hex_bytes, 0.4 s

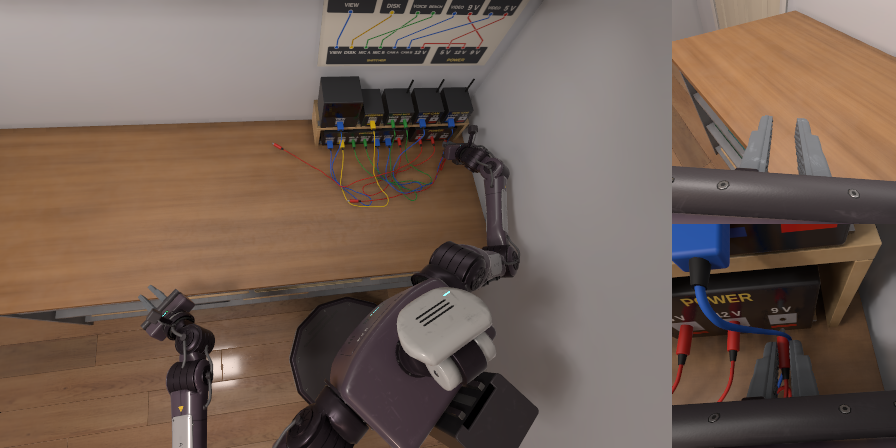R 564 1105 716, -9 70 70, 99 0 13, 10. L -360 964 121, -72 42 55, 61 0 79, 21. Base. Camera 1149, 12 94 32, 99 -12 0

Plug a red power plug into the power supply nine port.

85F80F86F8007BE803FF6800800800800800800D01800800800
